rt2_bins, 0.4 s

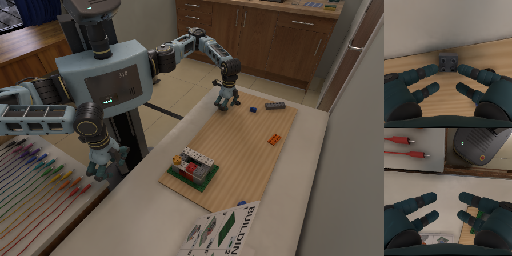R 385 -132 876, 0 0 -100, -50 86 0, 32, tips 19 -24 109, 19 24 109, -19 24 109, -19 -24 109. L 254 459 786, 0 0 -100, -26 97 0, 28, tips 19 22 109, 19 -22 109, -19 -22 109, -19 22 109. Base. Camera 870 -124 1451, -61 38 -69, 54 84 -2

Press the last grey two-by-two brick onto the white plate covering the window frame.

0 128 128 128 128 128 128 181 128 128 128 128 128 128 128 128 128 128 128 128 128 128 124 128 128 128 223 128 126 128 128 132 128 128 132 128 128 124 128 128 128 128
